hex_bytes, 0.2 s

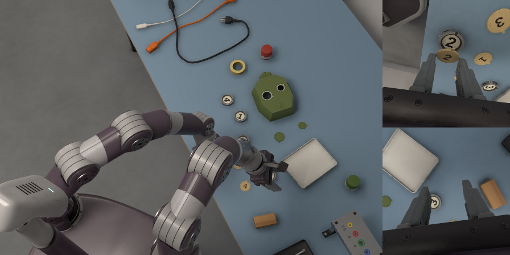R 138 1568 545, 49 87 -6, -14 1 -99, 52. L -52 1638 617, 15 96 -25, 85 1 53, 35. Camera 1692, -7 90 42, 100 8 0

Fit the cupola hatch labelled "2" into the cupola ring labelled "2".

80080080080080080071281A809827800800800AA7
